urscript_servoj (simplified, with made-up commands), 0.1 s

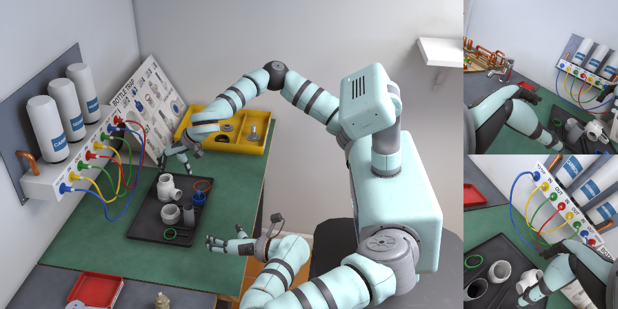R joints 114 59 -95 95 -128 76 -129, 626 -158 184, 0 -1 -100, 99 -10 0, 77, tips 13 -5 105, 18 83 106, 3 87 106. L joints 84 54 -95 144 133 110 -33, 453 43 145, 54 -78 -31, -82 -57 0, 77, tips 13 4 105, 18 -85 106, 3 -86 105. Torso joints 182. Base. Camera 343 818 991, 9 -80 -60, -99 -11 0
right: servoj([1.9936, 1.0318, -1.6652, 1.6508, -2.2297, 1.3179, -2.2435])
right: rq_move(11)
right: set_thumb([0.013, -0.005, 0.105])
right: set_index([0.018, 0.083, 0.106])
right: set_middle([0.003, 0.087, 0.106])
left: servoj([1.4678, 0.9480, -1.6507, 2.5118, 2.3278, 1.9180, -0.5718])
left: rq_move(13)
left: set_thumb([0.013, 0.004, 0.105])
left: set_index([0.018, -0.085, 0.106])
left: set_middle([0.003, -0.086, 0.105])
set_torso([0.182])
set_base([0.000, 0.000, 0.0000])

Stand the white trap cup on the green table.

right: servoj([1.8726, 0.9488, -1.6556, 1.5705, -2.2572, 1.1531, -2.2677])
right: rq_move(61)
right: set_thumb([0.013, 0.011, 0.107])
right: set_index([0.018, 0.077, 0.108])
right: set_middle([0.003, 0.083, 0.106])
left: servoj([1.3405, 0.9421, -1.7553, 2.4558, 2.1442, 1.8807, -0.5122])
left: rq_move(1)
left: set_thumb([0.013, 0.007, 0.105])
left: set_index([0.018, -0.086, 0.106])
left: set_middle([0.003, -0.085, 0.105])
set_torso([0.183])
set_base([0.000, 0.000, -0.0002])
